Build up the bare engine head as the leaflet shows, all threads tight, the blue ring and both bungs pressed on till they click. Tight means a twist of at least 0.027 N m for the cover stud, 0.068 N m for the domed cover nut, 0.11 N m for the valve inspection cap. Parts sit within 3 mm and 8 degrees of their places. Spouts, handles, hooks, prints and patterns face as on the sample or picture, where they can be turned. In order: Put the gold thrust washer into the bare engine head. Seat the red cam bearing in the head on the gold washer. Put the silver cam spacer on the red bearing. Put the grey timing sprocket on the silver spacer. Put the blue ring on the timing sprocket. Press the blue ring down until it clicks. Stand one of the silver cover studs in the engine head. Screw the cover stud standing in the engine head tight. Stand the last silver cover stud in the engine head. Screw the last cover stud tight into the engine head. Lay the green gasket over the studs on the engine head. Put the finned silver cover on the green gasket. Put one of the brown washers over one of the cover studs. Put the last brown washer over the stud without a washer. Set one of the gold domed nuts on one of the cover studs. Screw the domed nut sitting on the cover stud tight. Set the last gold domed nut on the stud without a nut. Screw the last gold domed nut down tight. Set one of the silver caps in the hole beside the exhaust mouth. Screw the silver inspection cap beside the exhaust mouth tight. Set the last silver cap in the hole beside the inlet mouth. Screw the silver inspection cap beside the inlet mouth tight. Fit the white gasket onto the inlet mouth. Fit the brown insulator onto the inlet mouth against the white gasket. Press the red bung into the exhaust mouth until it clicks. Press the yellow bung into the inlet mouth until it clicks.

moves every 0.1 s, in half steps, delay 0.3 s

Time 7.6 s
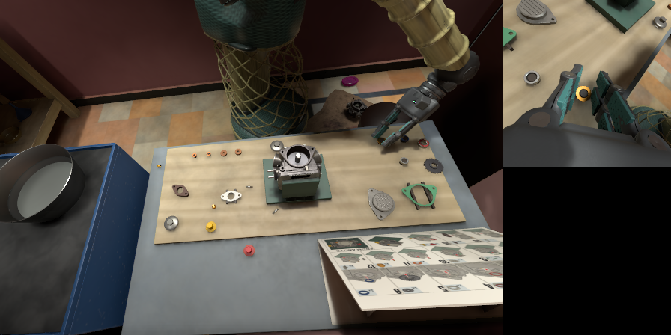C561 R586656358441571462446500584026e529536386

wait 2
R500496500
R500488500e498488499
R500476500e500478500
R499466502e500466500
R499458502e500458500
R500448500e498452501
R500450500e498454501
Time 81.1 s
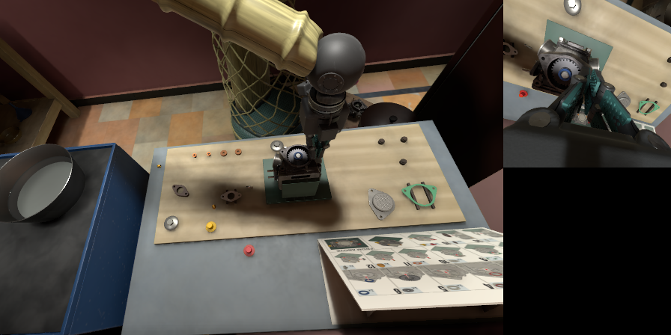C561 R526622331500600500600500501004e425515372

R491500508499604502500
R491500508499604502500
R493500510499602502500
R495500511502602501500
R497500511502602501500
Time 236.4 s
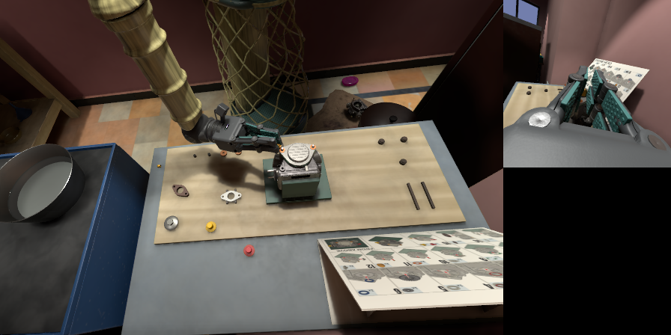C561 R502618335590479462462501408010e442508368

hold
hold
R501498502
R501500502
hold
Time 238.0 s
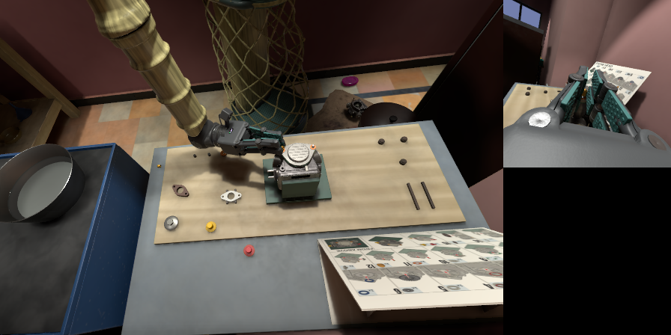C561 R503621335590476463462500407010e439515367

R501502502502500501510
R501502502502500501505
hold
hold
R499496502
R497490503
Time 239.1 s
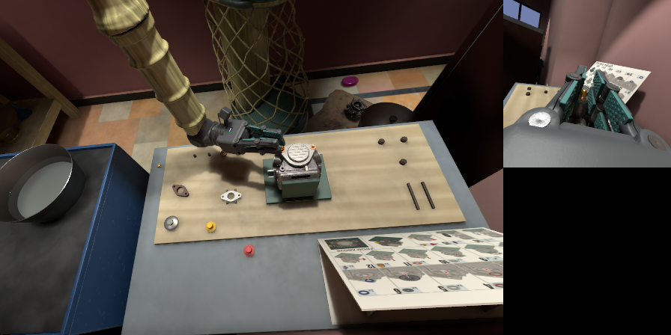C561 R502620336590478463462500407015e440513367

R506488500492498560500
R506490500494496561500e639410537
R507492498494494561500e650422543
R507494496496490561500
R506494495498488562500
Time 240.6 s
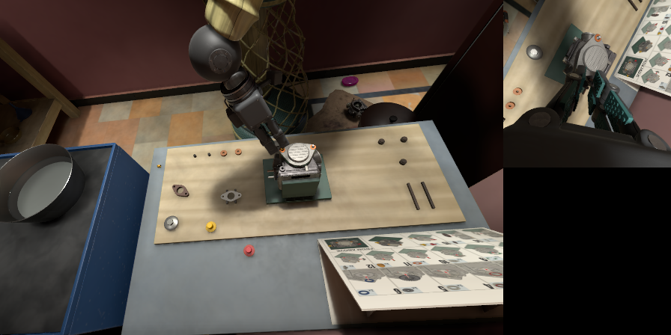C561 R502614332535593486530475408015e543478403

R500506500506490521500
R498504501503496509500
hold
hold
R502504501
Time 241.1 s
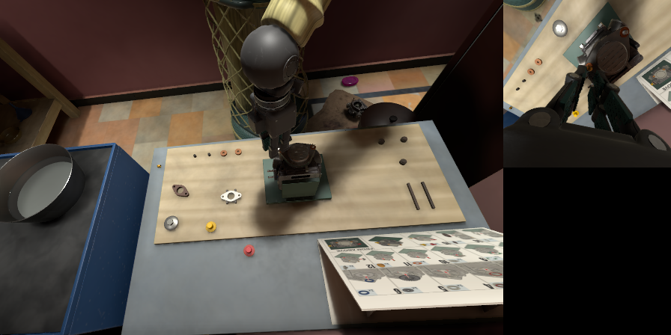C561 R503616330501600500552499415015e564495412

R500508500
R500514500
R500518500
R500516500
R499510502
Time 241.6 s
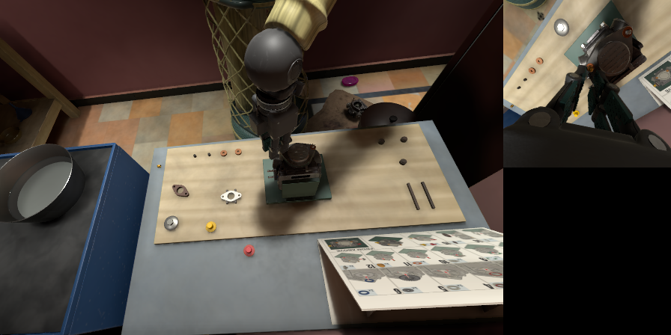C561 R503617330499600500553501415015e565496412

R499504502
hold
hold
hold
R501500502500500500493
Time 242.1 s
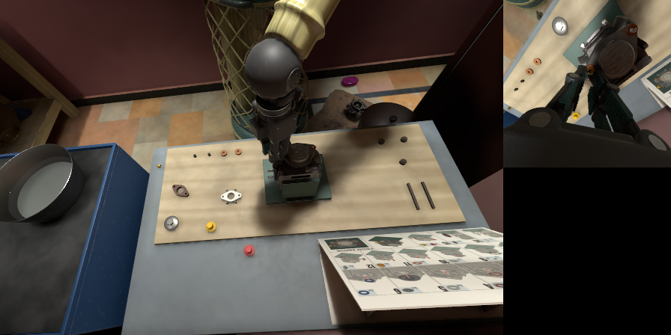C561 R503621330499600500552500415015e564497411

hold
R500500500
R500500500500500500497
R499500502500506500500
R498500508500544500497e517520507
R495502515500586500497e531532515
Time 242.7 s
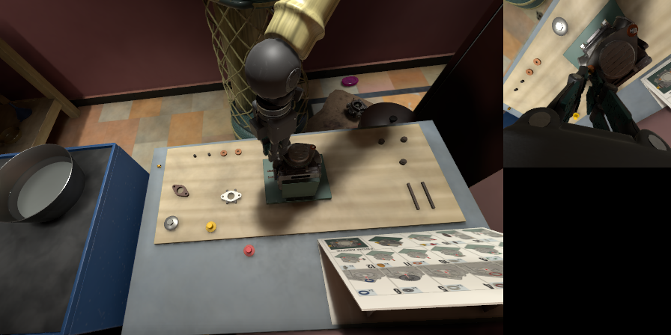C561 R503621330500600500552500415010e564497411

R496502520499604502497e530532517
R500502521499610502497e530530519
R504502522500608500497e531532522
R509502519500606500497e529530521
R511502518502604501497e527528521
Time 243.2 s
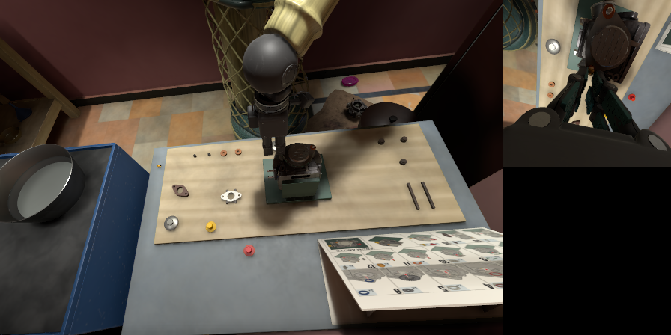C561 R502621334500600500493500400010e569502413

R514500515502602501497e525528520
R515500513502596501497e523526519
R510500509502562501497e515516513
R505500506502522501497
hold
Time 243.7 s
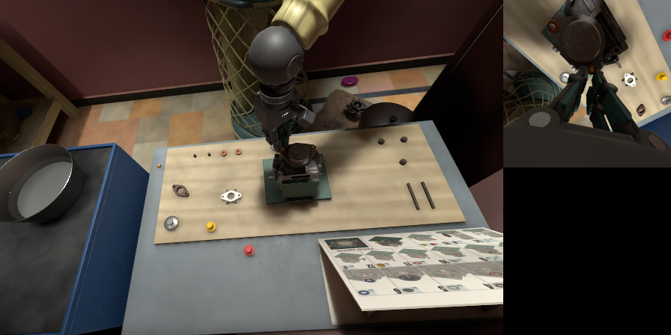C561 R505621338499600499413499450010e576509419

R499500502501500498497
hold
hold
R501500502502498501504
hold
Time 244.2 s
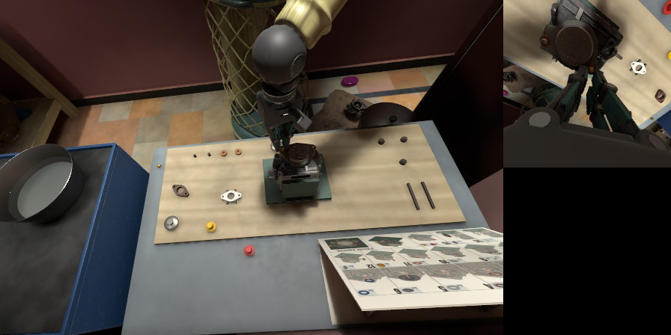C561 R505621338500600500405500468010e578511420

R499500502500494500500
R493500496500462500500e492494491
R488500492500424500500e484486485
R484500489500404500500e479478481
R488498486500400500500e477476481
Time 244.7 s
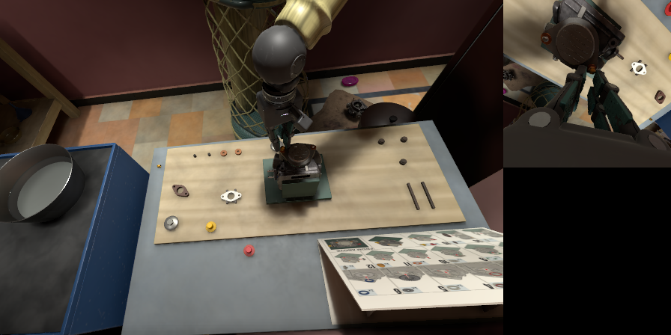C561 R505621339499600500407500463014e578511420

R490498485500396500500e475474480
R494500484500394500500e473474479
R497500480500392500500e474474482
R502498480500392500500e474472484
R505498483500394500500e473470486
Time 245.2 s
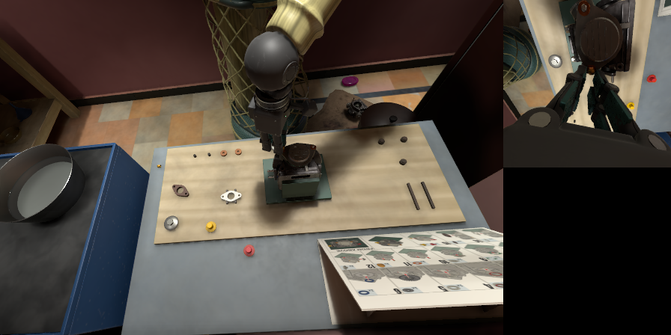C561 R502621335499600500473500404014e572505415

R503498489500428500500e482480490
R503498497500472500500
hold
R500500500498500499500
R500500500
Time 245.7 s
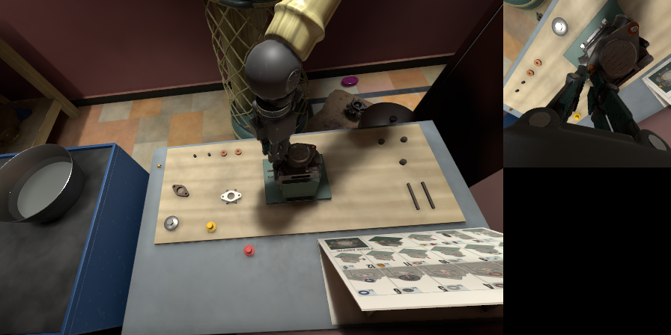C561 R502621330499600500552501415014e565498411

R499498502500500500500
hold
R502500501500500500494
hold
hold
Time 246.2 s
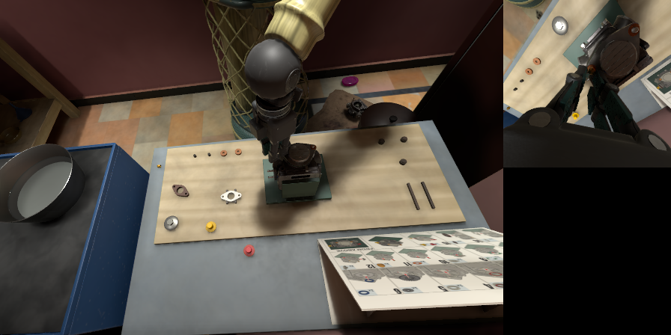C561 R502621330499600500553500415014e565498411

R500498500500500500497
R499498502500504500500
R498498508500538500500e511512505
R495498515500580500500e522524511
R496498520500602500500e527530514
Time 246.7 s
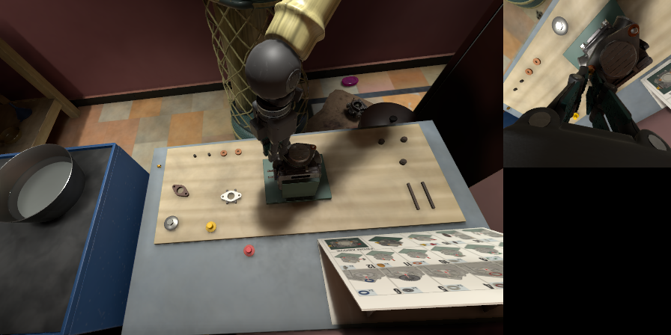C561 R503621330499600500553500415009e565498411

R500498521500606500500e528530517
R504498522500606500500e529530521
R507498519502604501500e527526521
R511498518502604501500e525526520
R514498517502602501500e523524519
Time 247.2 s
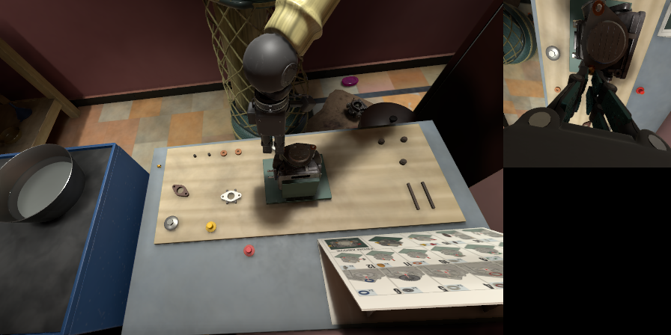C561 R502621335500600499476499403009e570504414

R515498513500598500500e521522519
R512498510500568500500e513514512
R505498506501528498500e503504503
R501498504501506498500
hold
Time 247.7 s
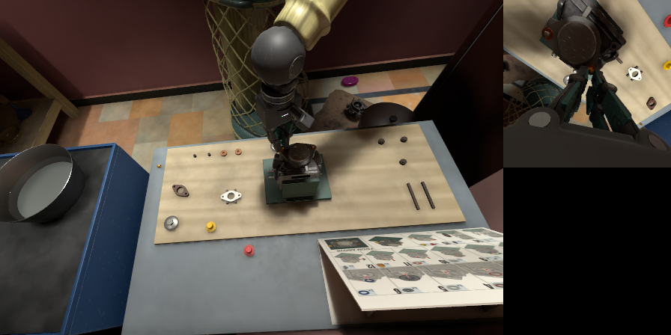C561 R505621338499600499408499462009e577511420

R501498504502498501505
hold
R499498502
R495500496500470500500
R488500492500430500500e484484485
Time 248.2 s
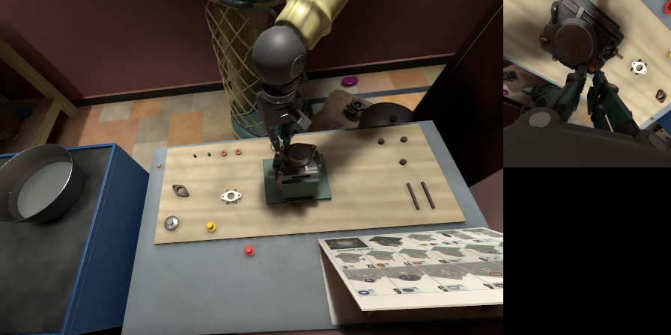C561 R506621339499600500405499468014e578511420

R484500489500406500500e480480482
R487500488500400500500e479478481
R490498485500398500500e475476480
R493498481500394500500e473474479
R497498480500392500500e472472481
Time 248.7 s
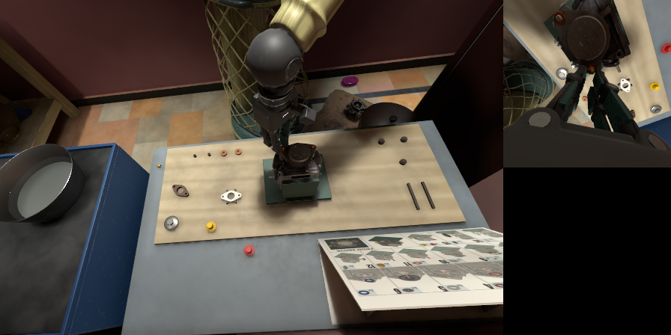C561 R503621337499600500435500424014e575508417

R501500482500392500500e472472481
R505500483500392500500e474472484
R504498487500420500500e481482488
R504498495500464500500
hold
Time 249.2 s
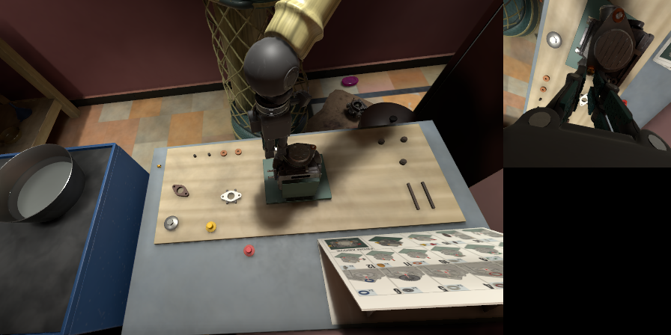C561 R502621332499600500529500404014e568501412

hold
hold
hold
hold
R498500499
hold
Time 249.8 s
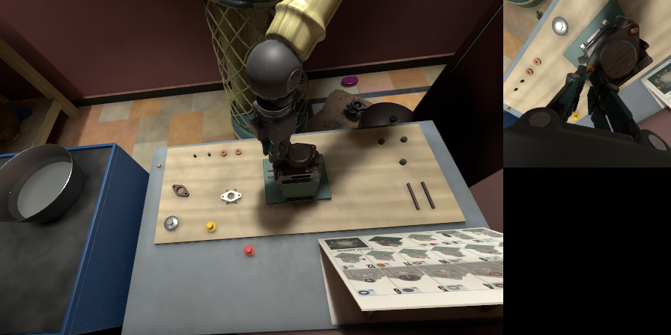C561 R503621330499600500553501415014e566499411

hold
R499498502500500500494
hold
hold
R500498500500500500497
R499498502500500500497
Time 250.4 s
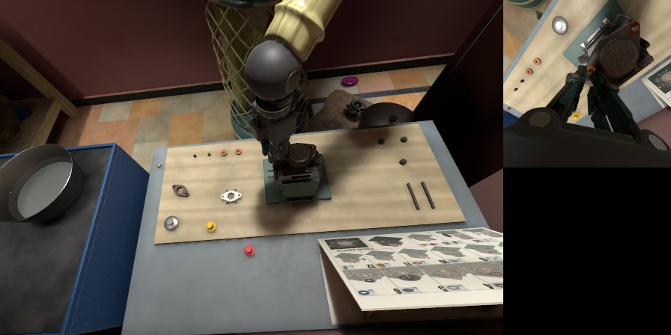C561 R502621330499600500552501415011e565499411

R498498506500528500497
R496498513500572500497e518518510
R496498520500598500500e528528517
R500498521500606500500e528532517
R504498522500608500500e528528519
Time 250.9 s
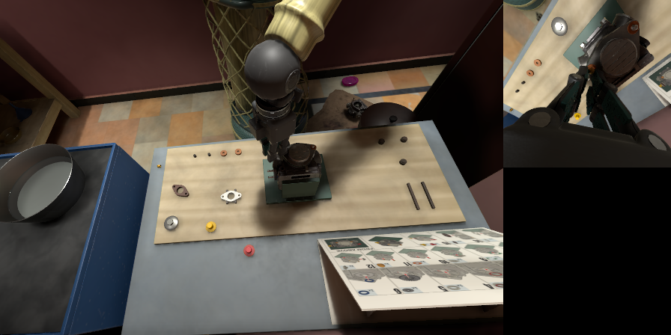C561 R502621331499600500545501411010e566499411

R507498519500606500500e527526521
R509498517500604500500e525526520
R512498514502602501500e523524519
R515498513502600501500e518522516
R512498508500576500500e513516512
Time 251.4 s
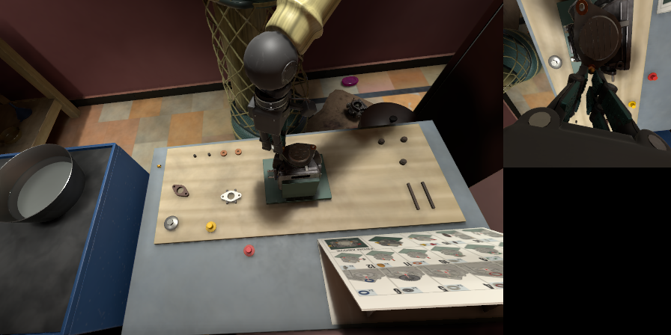C561 R502621336499600499452499412010e573507416

R505498504501538498500e508508507
hold
R499498502500500500500
hold
R499498502500498500505
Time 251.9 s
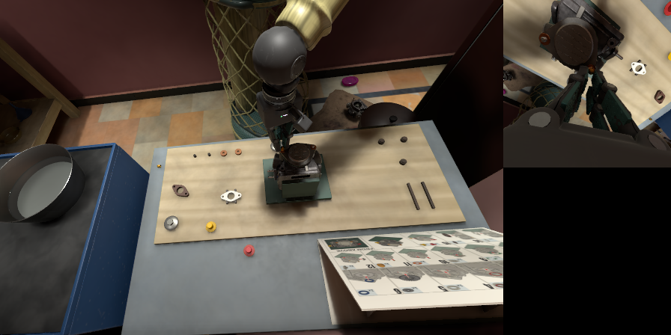C561 R505621338499600500405499467009e578512420

hold
hold
hold
R497500497500478500500
R490500493500438500500e487484488
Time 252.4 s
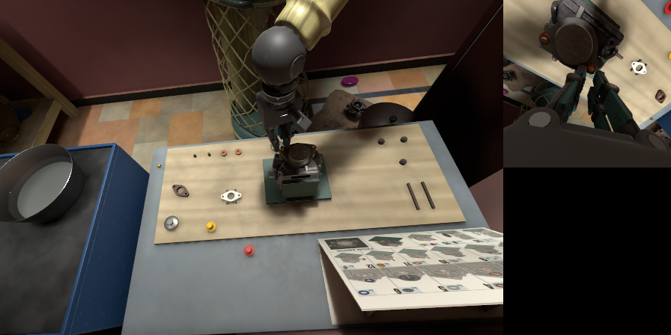C561 R505621338499600500406500467014e578512420

R486500492500410500500e482480484
R487500488500400500500e477476481
R490498485500398500500e475476480
R492498483500396500500e475476480
R495498482500394500500e474474482
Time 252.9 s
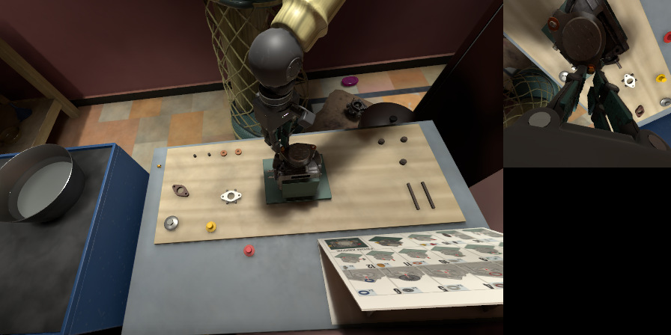C561 R503621337499600500426500433014e575509417

R499498481500392500500e474472482
R503500482500392500500e474472484
R505498485500412500500e478476489
R504500493500454500500e489488495
R502498499e498496499
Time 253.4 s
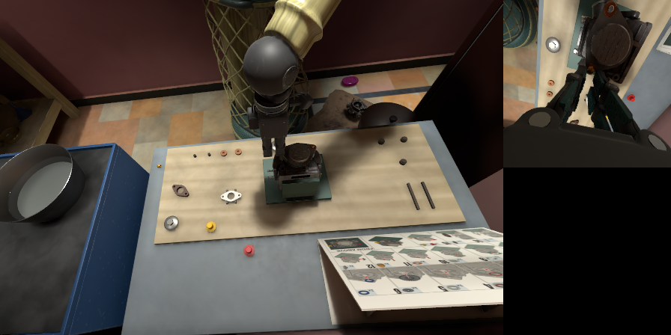C561 R502621332499600500515501401014e568502412

hold
hold
R499498502500502500494
hold
hold
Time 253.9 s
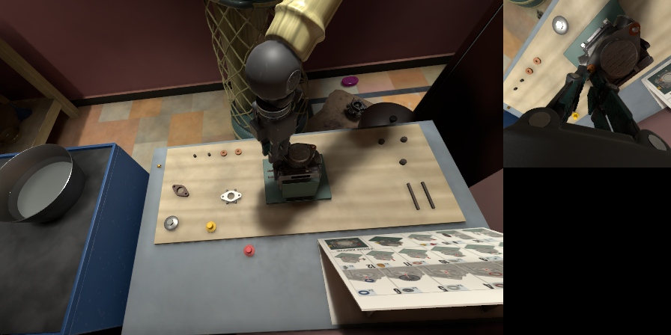C561 R502621330499600500553501415014e565499411

R499500502498500499497
R499500502500500500497
R500500500500500500497
R499500504500520500497
R496500513500562500500e518520510
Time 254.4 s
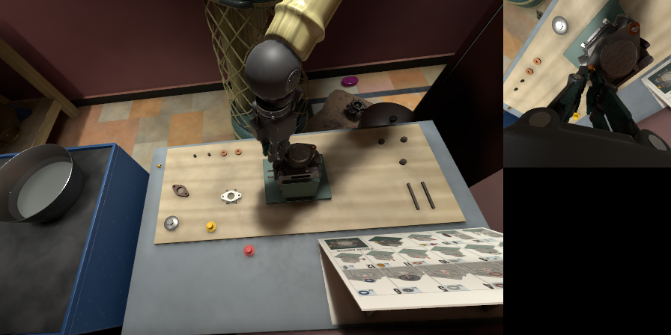C561 R502621330499600500552500415010e565499411

R496500520500594500500e527530514
R500500521500608500500e528532517
R502500521500610500500e528530519
R507498519502606501500e528532519
R509498517502604501500e527528521
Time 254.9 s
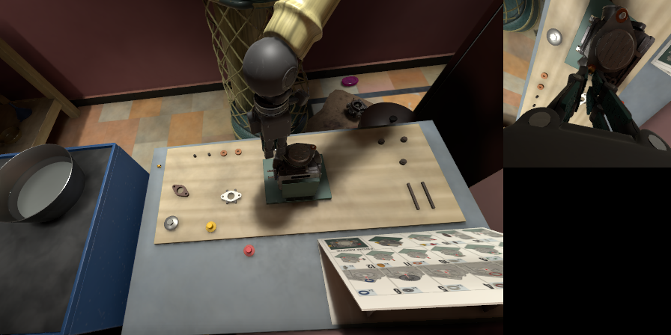C561 R502621332500600500515500401010e568502412

R512498514500602500500e523524519
R515498513500600500500e521522519
R514498510500584500500e516518515
R507498504500546500500e507508506
R501498502e500502500
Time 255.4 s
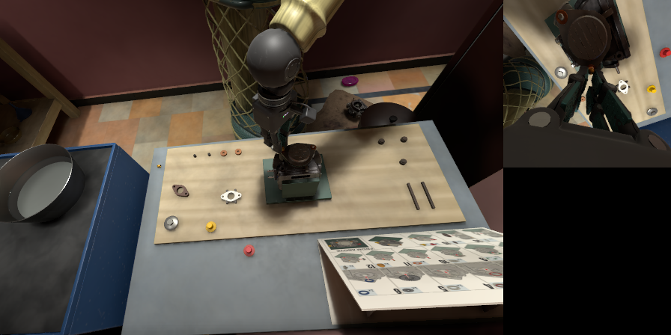C561 R504621337499600500425499434009e576509418

hold
hold
R499498502500500500505
hold
hold
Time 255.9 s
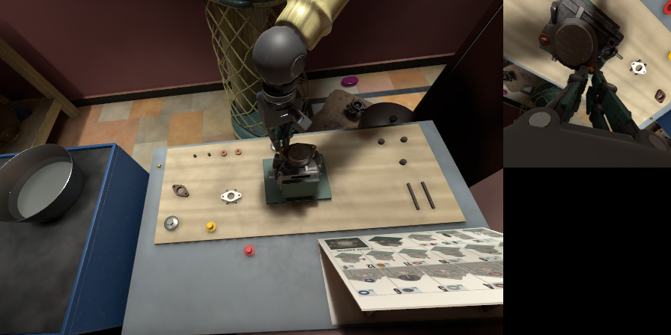C561 R505621338499600500405499467009e578512420

hold
R498500499500484500500
R491500495500446500500e487490488
R486500492500414500500e480484482
R487500488500402500500e477478479
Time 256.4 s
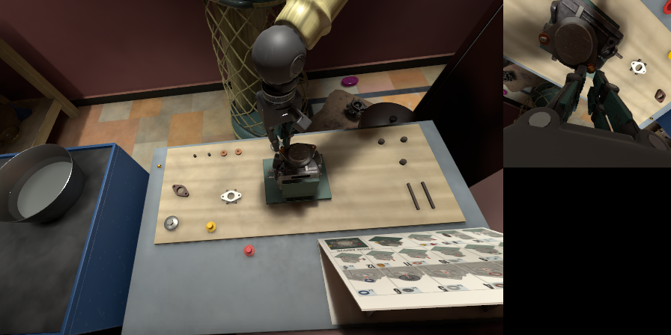C561 R505621339499600500405499467014e578512420

R490498485500398500500e475476478
R492498483500396500500e473478477
R494500484500394500500e473476479
R497498480500392500500e474474482
R502498480500392500500e475474484
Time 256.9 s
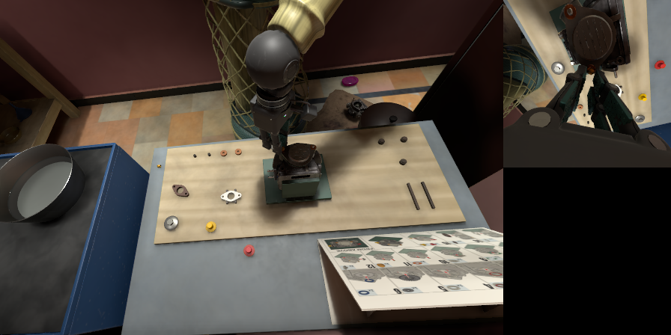C561 R502621336499600500453500412014e573507416

R507498483500404500500e477474487
R504500493500446500500
R502500499500484500500
hold
hold
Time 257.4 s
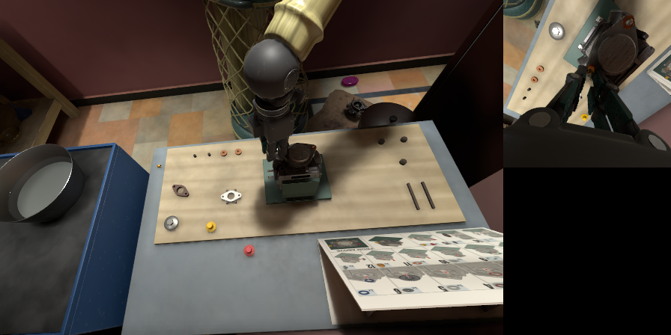C561 R502621330499600500546500411014e566500411

R499498502500500500494
hold
R499498502500500500496
hold
R499498504500514500500
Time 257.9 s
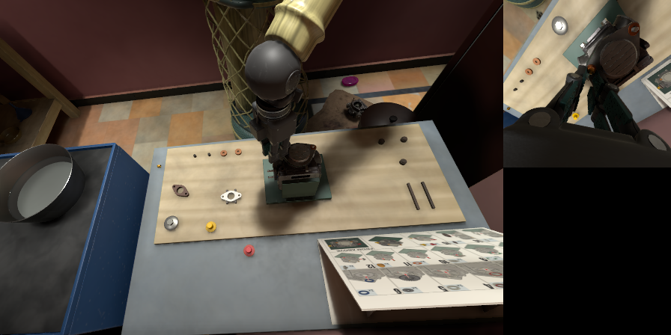C561 R502621330499600500553501415010e566499411

R497498511500554500500e514516508
R495498517500590500500e525528514
R498498520500606500500e528530517
R502498521500608500500e528528519
R506498521502606501500e527528521
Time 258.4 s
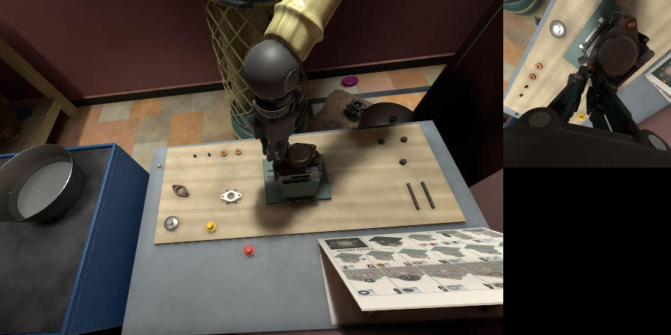C561 R502622331500600500537500407010e567501411

R509498517502604501500e525526520
R512498516502602501500e523524519
R515498513500600500500e521522519
R514498510500590500500e520518518
R509498505500554500500e510510509
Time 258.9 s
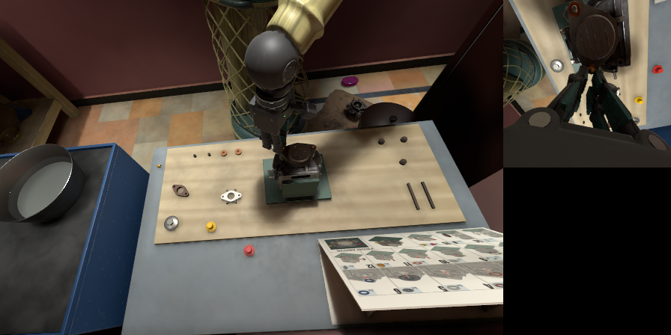C561 R503622336499600500442499418010e574508417

hold
hold
R500498500498500499510
R500498500498502499504
R499500502500500500500
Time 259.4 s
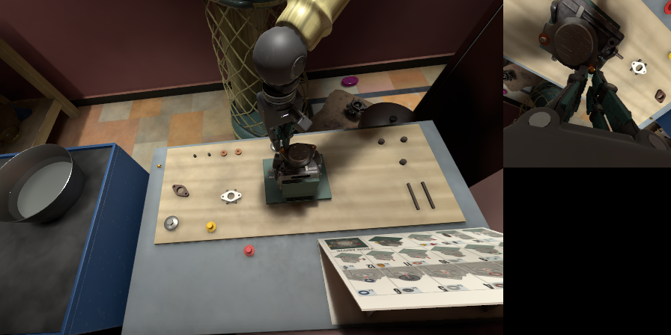C561 R505621338499600500406499467010e578512420

R496500499500474500500
R489500495500434500500e487486488
R486500492500408500500e480482482
R487500488500400500500e477480479
R490498485500396500500e475478478
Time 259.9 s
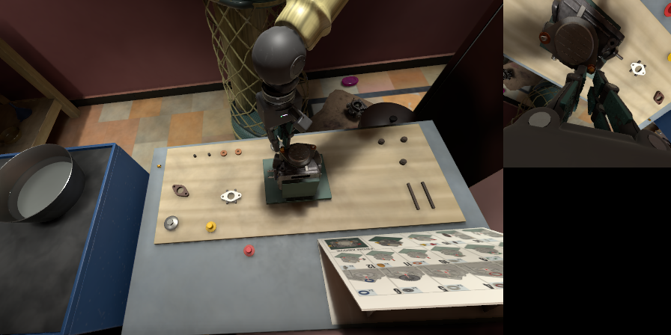C561 R505621338499600500408499460014e578511420

R492498483500394500500e475476480
R495498482500394500500e473474479
R500498479500392500500e474474482
R504500480500392500500e474474484
R506500487500416500500e480478490
